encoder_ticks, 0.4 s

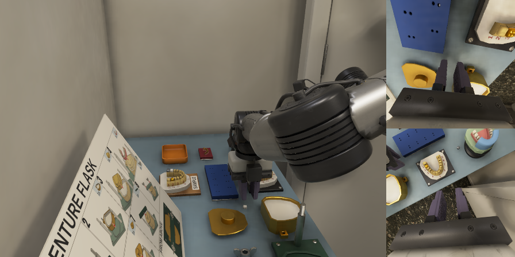R joints 8 4 -50 123 -18 -101 29, 380 -6 140, 57 0 -82, 21 -97 14, 22. L joints 60 36 -94 94 63 -72 6, 474 167 39, -1 1 -100, -85 -53 1, 17. Torso joints 386. Base. Camera 292 839 501, 41 -82 -39, -90 -44 -1
2139,2098,1482,3444,1844,903,2380,22,2730,2452,977,3118,2769,1229,2114,17,386,0,0,2048

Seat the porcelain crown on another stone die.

2138,2098,1482,3443,1844,903,2380,22,2732,2453,973,3117,2770,1232,2091,17,386,0,0,2048
